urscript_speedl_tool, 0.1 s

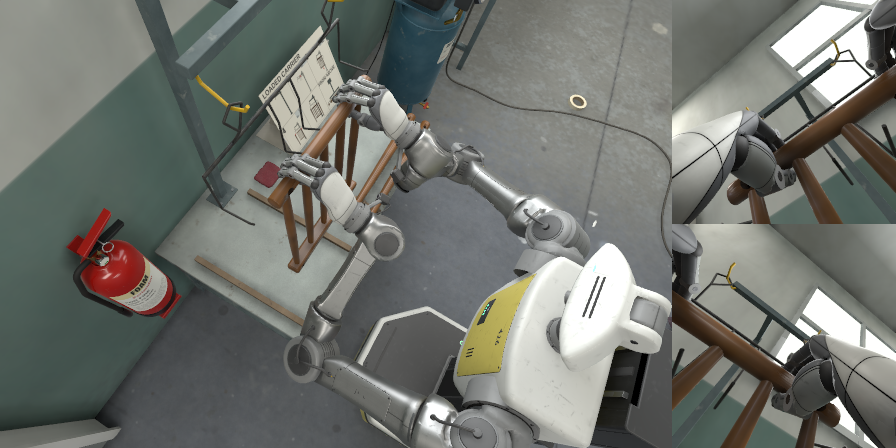R 76 688 587, -82 31 48, -27 -95 15, 11, tips 16 36 135, 25 64 136, 6 64 135, -11 64 131. L -26 688 410, -82 31 47, 26 95 -16, 11, tips 16 -37 134, 25 -64 136, 7 -64 136, -11 -65 131. Base. Camera 1373, 8 92 39, 100 -9 0

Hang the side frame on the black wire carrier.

speedl(in_tool([-0.001, 0.020, 0.128, 0.00, 0.00, 0.00]), a=5) # right
rq_move(255) # right
set_thumb([0.000, 0.000, 0.000]) # right
set_index([0.000, 0.000, 0.000]) # right
set_middle([0.000, 0.000, 0.000]) # right
set_ring([0.000, 0.000, 0.000]) # right
speedl(in_tool([0.002, -0.019, 0.120, 0.00, 0.00, 0.00]), a=5) # left
rq_move(255) # left
set_thumb([0.000, 0.000, 0.000]) # left
set_index([0.000, 0.000, 0.000]) # left
set_middle([0.000, 0.000, 0.000]) # left
set_ring([0.000, 0.000, 0.000]) # left
set_base([0.000, 0.000, 0.00])
